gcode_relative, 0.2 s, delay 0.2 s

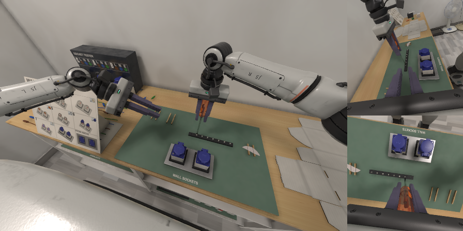R 506 13 161, 0 0 -100, -1 100 0, 25. L 431 187 215, 26 -79 -55, -96 -19 -19, 20. Base. Camera 146 24 545, 64 21 -74, 31 -95 0

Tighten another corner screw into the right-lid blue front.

T1 G91 G1 X0.3 Y0.2 Z6.8 A0.0 B0.0 C0.0 S0.0
